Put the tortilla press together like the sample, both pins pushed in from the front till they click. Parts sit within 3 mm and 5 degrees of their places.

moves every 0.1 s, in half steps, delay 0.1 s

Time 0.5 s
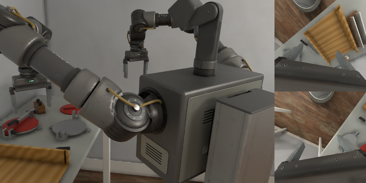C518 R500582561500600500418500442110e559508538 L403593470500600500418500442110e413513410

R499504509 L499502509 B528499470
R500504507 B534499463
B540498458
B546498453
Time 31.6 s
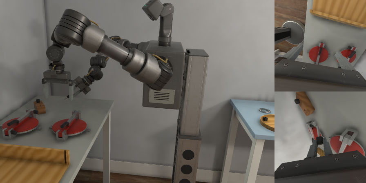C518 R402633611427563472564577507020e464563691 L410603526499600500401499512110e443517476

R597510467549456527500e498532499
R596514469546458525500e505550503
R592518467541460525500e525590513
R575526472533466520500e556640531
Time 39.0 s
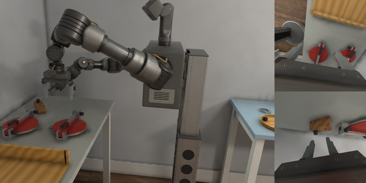C518 R359637638426568496521517404039e462597678 L410603526499600500401499512110e443517475

R434532521480520495500
R455530513491510499500
R475522506
R489510503
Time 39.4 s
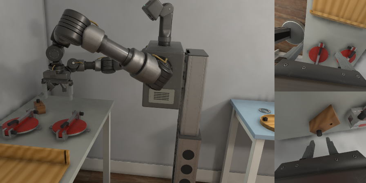C518 R346643642430571496505499400039e455594665 L410604526499600500401499512110e443517475

hold
hold
hold
R491510499
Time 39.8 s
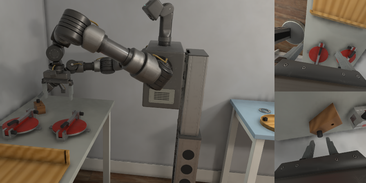C518 R344645642429570496505499400039e454594664 L410603526499600500401499512110e443517475

R483522497502498501500
R479532497
R480532495
R483528497
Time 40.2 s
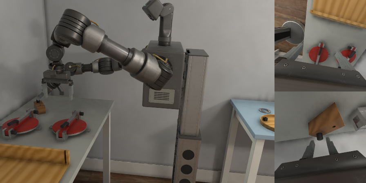C518 R341648642429570496506500400039e452594659 L410603526499600500401499512110e443517475

R489518498
R495510501
hold
hold
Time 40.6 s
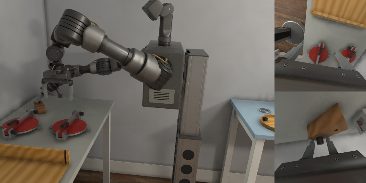C518 R339653642429570496506500400039e450593652 L410603526499600500401499512110e443517475

R500498500501500498461
hold
R501498498500500500500
hold
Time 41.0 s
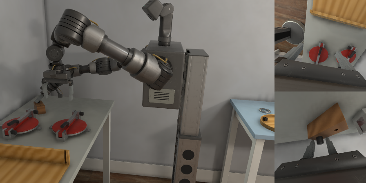C518 R339653642429571496506500400029e450593651 L410603526499600500401499512110e443517475

hold
hold
hold
hold
R500480500
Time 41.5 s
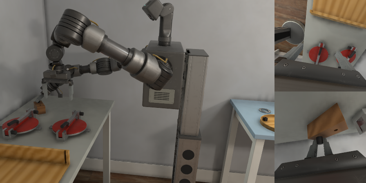C518 R339653642429570496506500400020e450593652 L410603526499600500401499512110e443517475

R500460500
R499438502
R503430499
R512416488506496501500
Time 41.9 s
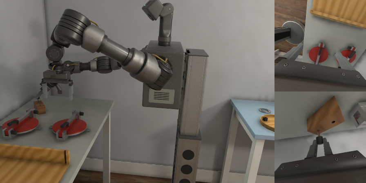C518 R339644642429570496506500400020e450591655 L410603526499600500401499512110e443517475

R524410472511490504500e507474546
R548430447519480507500
R571462424528472508500
R584490410534466509500
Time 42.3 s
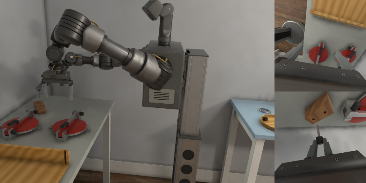C518 R345629635427568497514510402020e452587664 L410604526499600500401499512110e443517475

R585504409538464511500
R583510408539460512500
R582510409542458511500
R579510410544456512500e502504501
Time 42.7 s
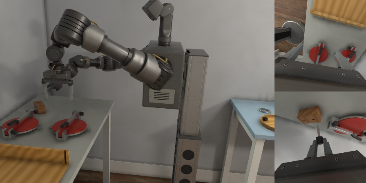C518 R361629617423564495536536414020e456592670 L410603526499600500401499512110e443517475

R579510410546456513500e495496492
R576508415546456513500e491492488
R576508415547456514500e487490478
R575508414547454514500
